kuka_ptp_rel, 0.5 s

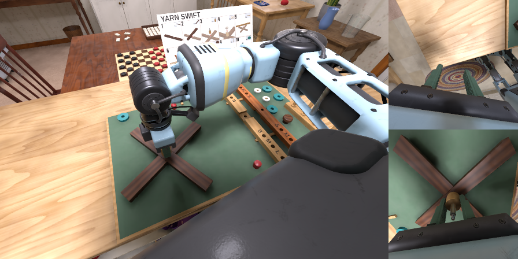R joints 118 29 -93 111 -93 87 0, 452 -91 864, 0 0 -100, -99 15 0, 31. L joints 137 71 -86 118 105 -105 10, 416 354 1025, 0 0 -100, -63 -77 0, 50. Torso joints 371. Base. Head -30 51. Camera 192 -38 1267, 54 -32 -78, -51 -86 0

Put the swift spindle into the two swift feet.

R: PTP_REL {A1 -0.31, A2 0.44, A3 -0.21, A4 0.61, A5 -0.42, A6 -0.24, A7 0.20}
R: GRIP(0.0)
L: PTP_REL {A1 0.01, A2 -0.03, A3 0.01, A4 0.02, A5 0.01, A6 -0.01, A7 0.05}
